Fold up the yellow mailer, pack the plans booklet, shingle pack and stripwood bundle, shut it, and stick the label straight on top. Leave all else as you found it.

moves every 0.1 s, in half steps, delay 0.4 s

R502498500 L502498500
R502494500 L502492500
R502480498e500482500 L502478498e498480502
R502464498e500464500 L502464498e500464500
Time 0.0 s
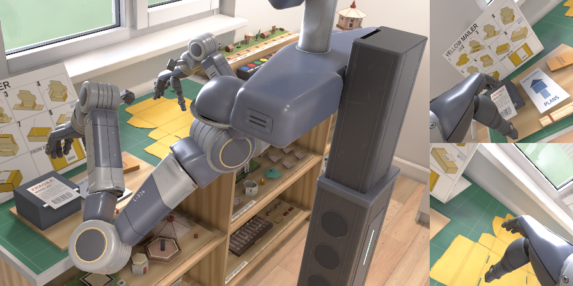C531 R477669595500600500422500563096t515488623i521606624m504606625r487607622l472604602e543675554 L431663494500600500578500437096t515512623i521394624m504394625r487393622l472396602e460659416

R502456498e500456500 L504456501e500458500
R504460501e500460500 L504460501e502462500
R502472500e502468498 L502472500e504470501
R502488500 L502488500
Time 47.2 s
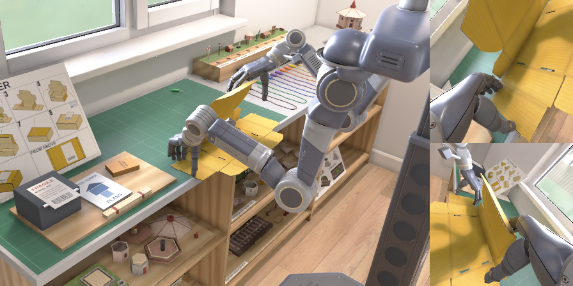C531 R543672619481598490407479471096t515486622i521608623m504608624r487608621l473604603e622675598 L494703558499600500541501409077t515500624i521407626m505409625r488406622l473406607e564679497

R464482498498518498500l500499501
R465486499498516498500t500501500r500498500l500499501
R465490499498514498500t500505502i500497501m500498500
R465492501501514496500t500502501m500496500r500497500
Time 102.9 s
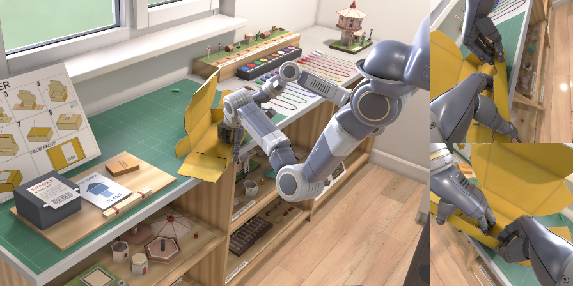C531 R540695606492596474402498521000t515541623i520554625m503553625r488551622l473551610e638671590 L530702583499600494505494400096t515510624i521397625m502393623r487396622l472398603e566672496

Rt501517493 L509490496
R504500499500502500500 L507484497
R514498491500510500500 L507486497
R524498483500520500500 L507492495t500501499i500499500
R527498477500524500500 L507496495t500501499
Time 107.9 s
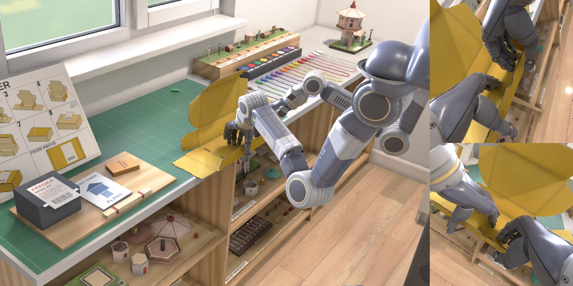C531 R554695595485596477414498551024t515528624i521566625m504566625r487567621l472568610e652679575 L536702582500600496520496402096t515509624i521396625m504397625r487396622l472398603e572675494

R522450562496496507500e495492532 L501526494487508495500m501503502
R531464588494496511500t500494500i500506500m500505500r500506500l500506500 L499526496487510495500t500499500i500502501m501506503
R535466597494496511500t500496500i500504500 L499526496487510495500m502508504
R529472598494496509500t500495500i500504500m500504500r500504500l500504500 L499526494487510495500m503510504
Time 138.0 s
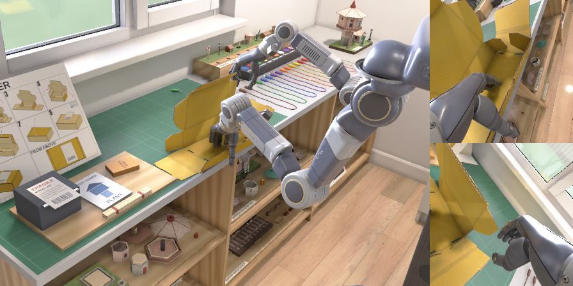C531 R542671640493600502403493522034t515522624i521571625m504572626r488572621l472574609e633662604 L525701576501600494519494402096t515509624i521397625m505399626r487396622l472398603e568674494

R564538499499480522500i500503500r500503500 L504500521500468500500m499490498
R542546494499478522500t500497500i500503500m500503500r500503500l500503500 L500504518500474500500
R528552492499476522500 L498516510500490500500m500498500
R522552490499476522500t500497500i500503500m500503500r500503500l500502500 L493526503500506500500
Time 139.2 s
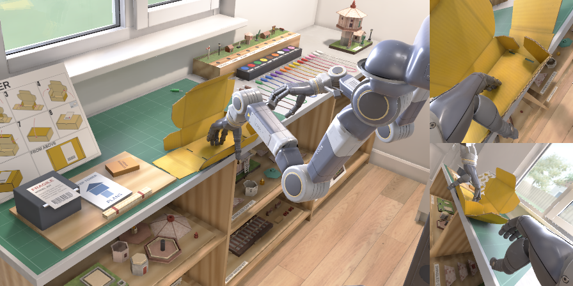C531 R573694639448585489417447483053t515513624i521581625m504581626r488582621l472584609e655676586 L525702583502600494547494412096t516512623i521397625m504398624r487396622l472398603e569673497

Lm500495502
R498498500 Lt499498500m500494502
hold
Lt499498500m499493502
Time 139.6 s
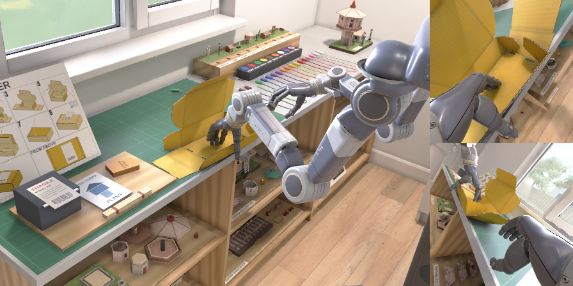C531 R573694639448585489417447483053t515513624i521581625m504581626r488582621l472584609e655676586 L525702583502600495547495412096t515510624i521397625m504399624r487396622l472398603e569674497

L504528493t500498500m499492502
Lt500498500m499491502
hold
Lt500502500m499490500
Lt500504500m499489500
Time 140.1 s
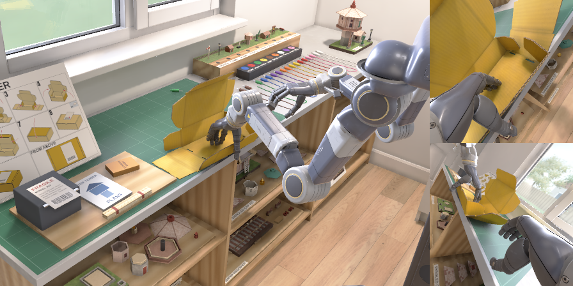C531 R573693639448585489417447483053t515513624i521581625m504581626r488582621l472584609e655676586 L525702583502600495547495412094t515507624i521397625m504399625r487396622l472398603e570674497

hold
Lm499488500
R488506491500498502500 L501530494489502492500m498488499
R469514473496492507500 L499530494489506494500e485494501
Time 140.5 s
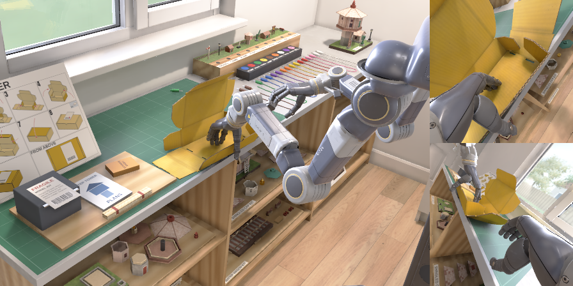C531 R573693639448585489417447483053t515513624i521581625m504581626r488582621l472584609e655676586 L525702582501600496547495412095t515509624i521397625m504399626r487396622l472398603e570674497

R457518462496486511500 L499530494489508494500
R455520460497486514500 L497528493489508492500t500498501m499488499
R462508467498488508500 L497528493489508492500
R470486477500488498500 L500528492489508492500
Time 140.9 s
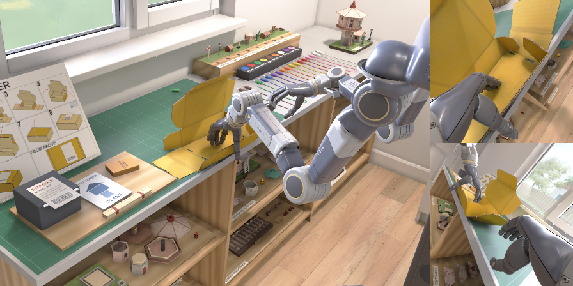C531 R570695636446583487419444481053t515513624i521581625m504581626r488582621l472584609e654676586 L525702582501600495545495411096t515511623i521397625m504398626r487396622l472398603e569674496

R475468484503486495500 L500526490489510494500m500497501
R477464485504486493500 L500526490489510494500t499498500m500499501
R475466484504484489500t500499500i500501500m500501500r500501500l500501500 L500526492489512492500m501502502
R470470486505482487500 L496526491489518494500m501503502
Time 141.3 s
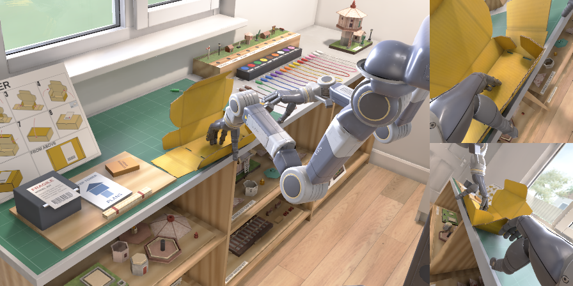C531 R562695629444580480424440473053t515513624i521581625m504581626r488582621l472584609e652676587 L524702582501600495540495409096t516510624i521397625m503388624r487396622l472398603e568673496

R468472485507478485500t500497500i500502500m500503499r500502500l500502500 L494526489489524494500t498499501m502505503
R468474485507476485500i500502500 L494526489489524494500m502506503
R467476483507476487500t500497500i500503500m500505500r500503500l500502500 L494526489489524494500m503508503
R465478482508476489500 L496526489489526494500m503509503
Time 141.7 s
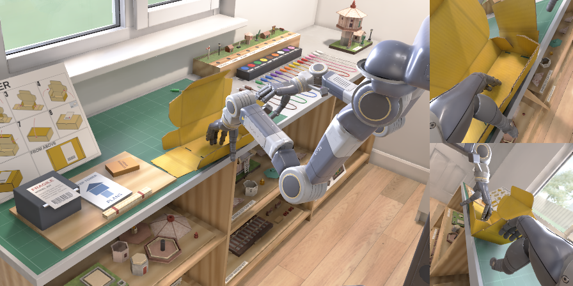C531 R557688625453585477424447462054t515512624i521581625m504581626r488582621l472584609e647672594 L523702581500600495532495405096t516509623i521397625m502388624r487396622l472398603e567673496

R472484486506480493500m500504500 L498526489489522494500m503510503
R487492493 Lt499501500m503511503
Rm500502500 Lm503512503
Lm503513503
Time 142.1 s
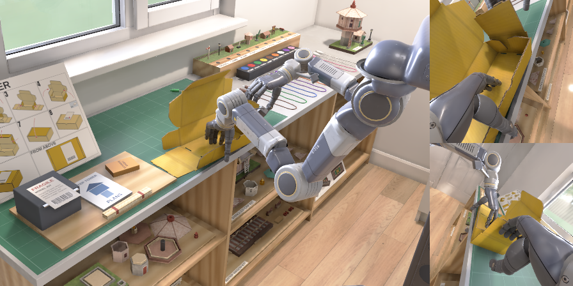C531 R550683622466591474428458445060t515510624i521584625m504585625r488585621l472587609e639665603 L520702580498600495515495401096t515509624i521397625m502389624r487396622l472398603e564671496

Rm500500501 Lt499499500m503513503
Lm502513503
Rm500499500
hold
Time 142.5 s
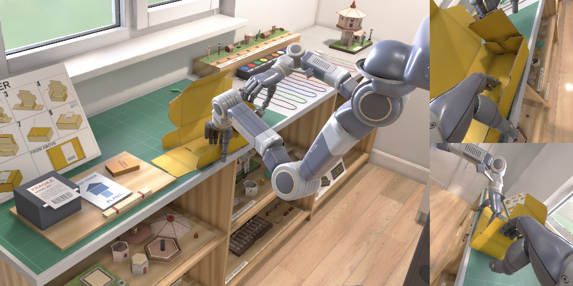C531 R549682621468591474430459442062t515509624i521585625m504587625r488585621l472587609e637663605 L520702580498600495511495401096t514510623i521397625m504393625r487396622l472398603e563671496

R500502498m500499500
Lm501510502
hold
hold
L502528488487514495500m501510503
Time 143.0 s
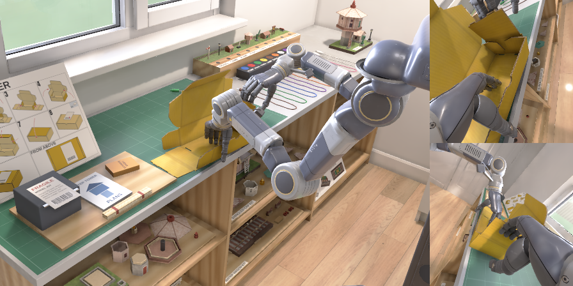C531 R549682621468591474430459442061t515509624i521585625m504585625r488585621l472587609e637663605 L520702581498600495511495401096t515510624i521397625m505396625r487396622l472398603e563671496

L497528487487526495500
L495530487487530495500t500501500
R493502496500498498500t500501500i500499500m500500499r500497500l501498500 L495532487489530496500t500501500
R470506479502494498500t500507500i500497500m500498499 L499532485487520495500t500499500
R444512464504490501500t501515499i500492500m500496499r500494500l500494500e470482506 L503532486t500499500
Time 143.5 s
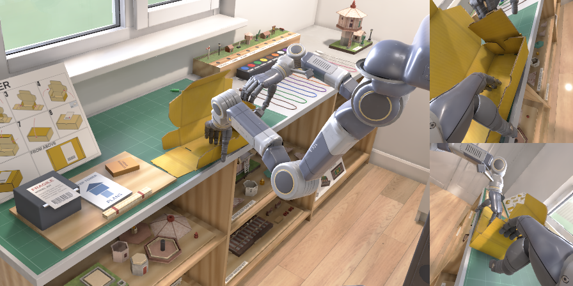C531 R549682621468591474430459442061t515509624i521585625m504585626r488585621l472587609e637663604 L519702580498600495502495400096t515510624i521397625m504396625r487396622l472398603e561669497

R446520464505490505500t502527496i500486499m500493499
R459530473509492506500t502530493i499485498m500490499r500495500l500495500 Lt499500500m503509503
R472538480515496495500i499488498m500489499
R481538486517498485500t498483503i500507501m500499501 Lt499500500m503509503
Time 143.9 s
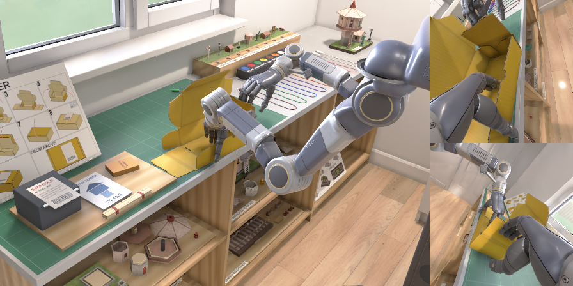C531 R544683618469591473432459439055t515512624i521582625m504583625r488583621l473585609e633661605 L517702580497600495490495401096t515510624i521397625m503397625r487396622l472398603e558668498

R488530489511498486500t498474506i500512502
R492528490506500493500t497467507i500515502 Lt499499500m503509503
Rt496465506i500510501 L506532491487504495500
R500534498t495463505 Lt500499500
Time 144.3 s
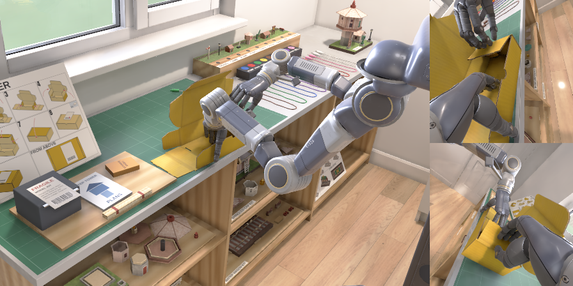C531 R537688613471593480435465433012t517542618i521566623m504572624r488578621l473579609e629659605 L517702580497600496490495401096t515510624i521397625m504396625r487396622l472398603e558668498

Rt495461504i501502500 Lt500501500
Rt494459503i500496500
Rt494459503i500495500 Lt500501500m503511502
Rt497486504i500499500m500499500 Lm503512502
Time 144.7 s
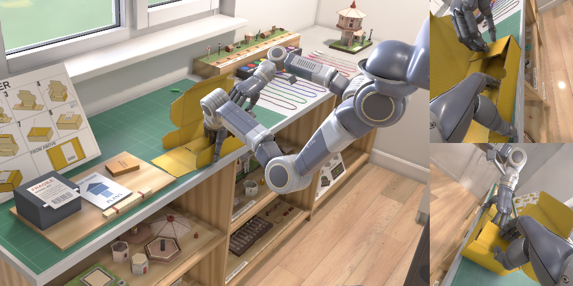C531 R535687612474595483434470431030t518534619i521581626m504576625r488577621l473579609e628658605 L517702580497600496490496401096t514509624i521397625m504395625r487396622l472398603e558667498

Rt498505500i500496499m500497499
R502542502499500494500t499516496i500492499m500494499r500497500l500497500 Lt500498501m503513503
R495524493506502483500t500525491i499484497m500491498 Lm504513503
R488500489515504477500t501517494i499484497m500490498r500495500l500495500
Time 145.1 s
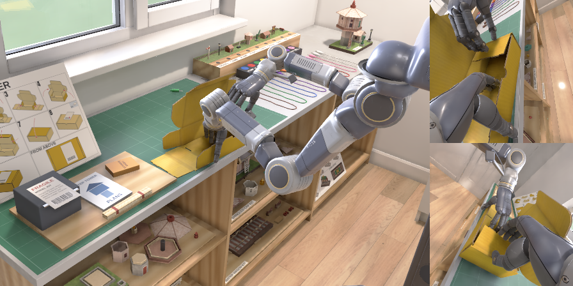C531 R535686611474595484434470431039t517524623i521579626m504576625r488577621l473579609e628658605 L517702579497600496490496401096t515511623i521397625m503394625r487396622l472398603e558668498

R488482487517504477500t498479507i500503501m500501502
R495476495514504481500t497469509i501511502m500508502r500502500l500502500 Lt500498500
R502486500508502489500i501515503 Lt499498500m501510502
R505498505503498496500t499488501m500504500r500502500l500502500
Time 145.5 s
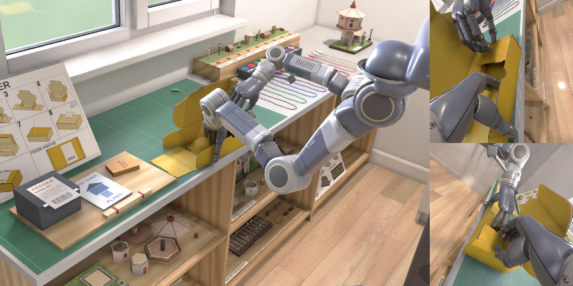C531 R535688612484598488431480431007t517546616i520568624m504569623r488575622l473576609e626656606 L517702580497600496490496401096t515511623i521397625m505397625r487396622l472398603e558668498

R507502508498496500500t500492500i501511500m500506500r500505500l500505500
R507502508i501507500m500504500r500504500 Lm501509503
R507502506500496500500t500492500i500511499m500508500r500508500l500506500
R507504506500496500500i500507499m500505500r500505500l500505500 Lt499501499m501508503
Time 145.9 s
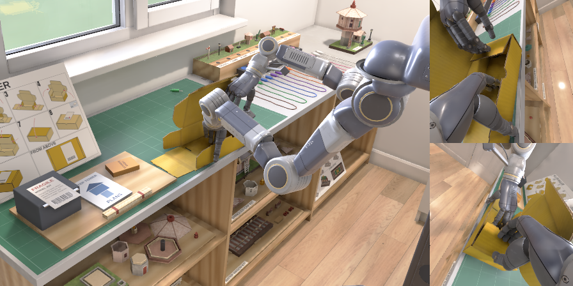C531 R535685611495600497428495431039t515521624i521576626m504574625r488575622l473577610e623652607 L517702580497600496490496401096t516508624i521397625m505398625r487396622l472398603e558668498

R505504507t500492500i500510499m500508500r500508500l501505500 Lt499499500m501508503
R505502507500498500500 Lt499498500m501508503
Ri499505500 Lt499497501
Ri499501500l499503499 Lm501507503
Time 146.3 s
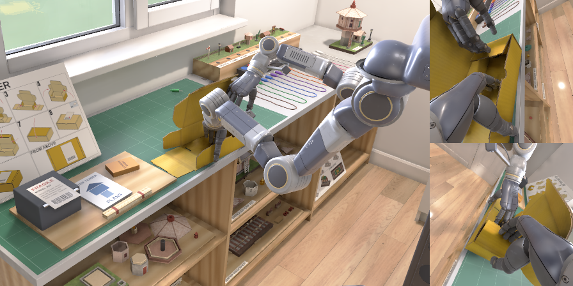C531 R537685613495600496430494429057t515512624i521588625m504582625r488582622l472584610e623652608 L517702580497600496489496401096t515508624i521397625m504398625r487396622l472398603e558668498

Ri499498500
Ri500496500 Lt500499500
R500506500497500504500t500501500i500493500m500499500r500498500l500499500 Lm501507503
R502516502488500516500t500504500i500497501
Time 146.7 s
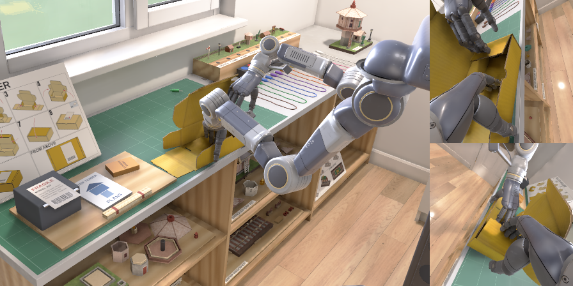C531 R537685614495600496431494428068t515507624i521594625m504587625r488588622l473587610e624652608 L517702580497600496489496401094t515507624i521397625m504397625r487396622l472398603e558668498

R504522503483502525500t501513500i500494501m500497500r500495500l500495501
R502522500483502523500t502527497i500487500m500492499
R497520495488500516500t502527495i500485499m500491499r500496500l500496500 Lm501506503
R493516492494500509500t503534489i500479497m500486498r500495500l500495500
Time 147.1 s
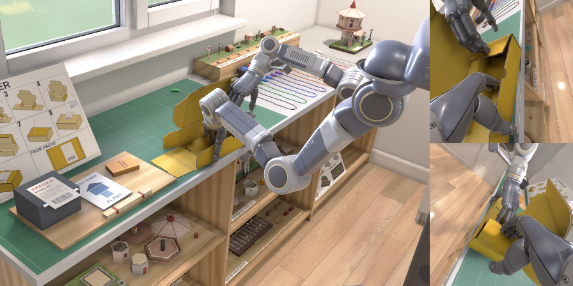C531 R537686614492599494431490428066t515507624i521589625m504586625r488587622l472589609e625654607 L517702580497600496489496401094t516506624i521397625m504397625r487396622l472398603e558668498

R491512492500502502500t502521493r500493500l500493500
R492514490508500491500t501516495i500488498m500490499r500490500l500490500
R490520488514498481500t500509499i500496500m500496501r500491500 Lm501504503
R489534485518498473500t499503500i500500501m500500501 Lm502504502
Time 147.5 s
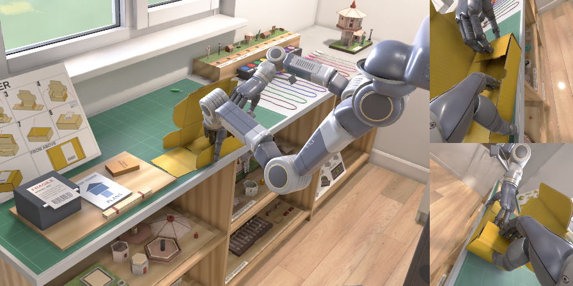C531 R537690613477596483434472431032t516531622i521577625m504578624r488582622l472583609e628658605 L517702580497600496489496401094t516506624i521397625m504397625r487396622l472398603e558668498

R490548488518498473500t499502500 Lm502503502
R495554493512500480500t500503500i500503501 Lt500502500
R498546498507500487500t502511497i500498499m500499500 Lt499503500m502504502
R502526500504498493500t502514496i500496499 Lt499504499
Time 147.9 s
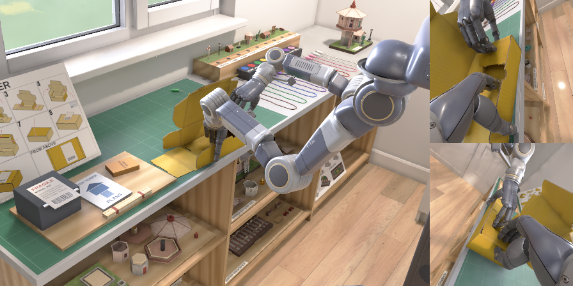C531 R537692614484598490431482430019t517534621i521567624m504568623r488571622l472573609e626656606 L517702580497600496489496401093t516506624i521397625m503398626r487396622l472398603e558668498

R502506500503494496500t503518494i500492498m500494499r500497500l500496500 Lm501504502
R502500500503494496500i500492498
R504498503501494496500t502517495i499490498m500493499r500496500l500496500
R505496503500494498500t502518494i499489498m501492499r500496499 Lt500499500
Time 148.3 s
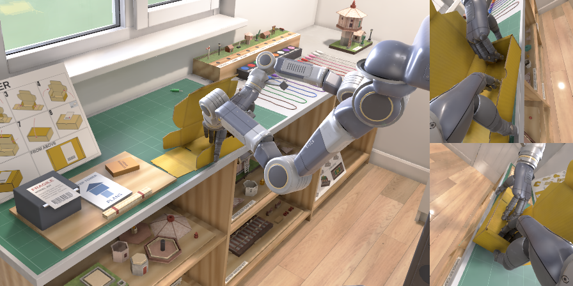C531 R536700613497600498431497428022t516532622i521569624m504570624r488570622l472573609e623654605 L517702580497600496489496401096t515510624i521397625m504397625r487396622l472398603e558668497

R505496503502494498500t502519493i500488497m501491498r500496499l500498500 Lt500497500m501503503
R505494505502494498500t503521492i500486496m501490497r500496499l500498500 Lt500495501
R505492505500496498500i500484496m500489497l500498500
R505490505498498502500t502522491i500483496m500488497l500498500
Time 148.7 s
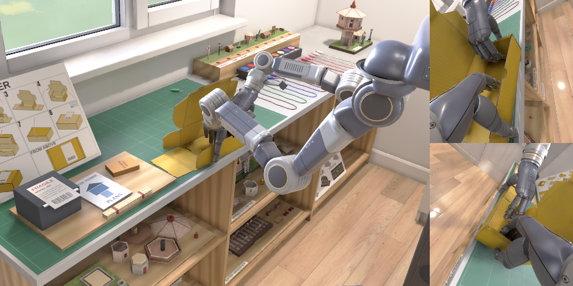C531 R537700614499600499434498425019t516535622i521569624m503569625r487568622l472569609e621653606 L517702580497600496489496401096t515510623i521397625m504397625r487396622l472398603e558668497

R505488505495500503500t502523490i500482495m501488496r501496499 Lt499499500m500504503
R503486505493500505500t502524489i500483495m501489496r501496499l500497500
R500484502492500507500t502524489i499484495m501489497l501497500
R498482500492500507500t503523489i499487496m500492498r500497500l501497500 Lm499503503
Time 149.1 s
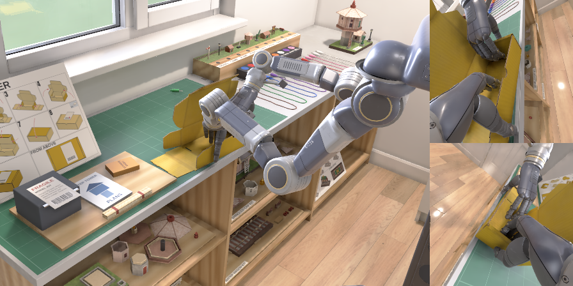C531 R537700614499600499437499423016t517537622i521568625m504567625r487566622l472566609e621652606 L517702580498600496489496401095t516506624i521397625m505396625r487396622l472398603e558668497

Rt503524487i499485495m500491497l500497500
R496494499505500497500t503527486i500484494m500490496r500498500l500497500
R496504497512500490500t503528484i500483493m500489495r500497499l500497500
R496506497515500489500t504530483i499482493
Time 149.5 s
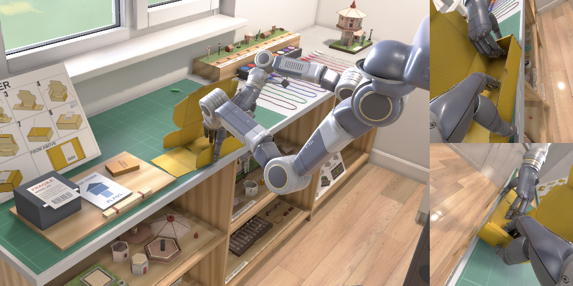C531 R538699615496600494437493423004t517542621i521561624m504561624r488562620l472563609e622652607 L517702580498600496489496401094t516506624i521397625m505397625r487396622l472398603e558668497

R496510497515500489500t504531482m501489495l500498500 Lm500502502
Rt504532481i498481492 Lm500502502
Ri499482493m501489496r500499500 Lt500501501
R500510500 Lt500503500
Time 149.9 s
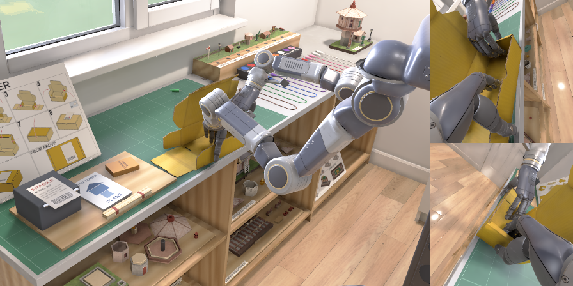C531 R538700615500600500437500423003t517542622i522560624m503559624r488559620l473559609e621651606 L517702580498600496489496401094t515506624i521397625m504397626r487396622l472398603e558668497

R500510500502500498500 Lt500503500
Lt500502500
hold
Rt503529484i500485494m500491496 L509530494486496497500
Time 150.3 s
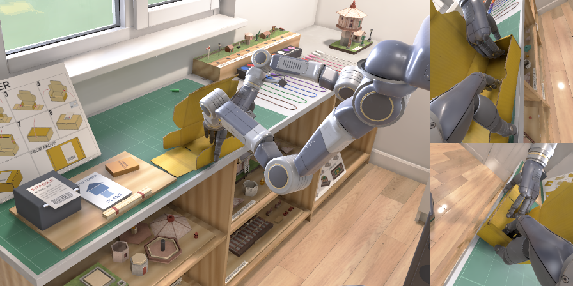C531 R538700615502600503437504423003t517541622i520560624m504559624r488559620l472558609e620651606 L517702580498600496489496401096t515507624i521397625m504396625r487396622l472398603e558668498

Rt501523489i500489496m500493497r500500501 L517524497490482498500t500499500
Rt501518492i500491497m500494497r500501501 L524516503495470497500
Rt500515494i500493498m501495498 L527510506496466497500t500499500
R500510500500502500500t500513495i500495498m501496498r500499500 L529500508498466498500m501500501
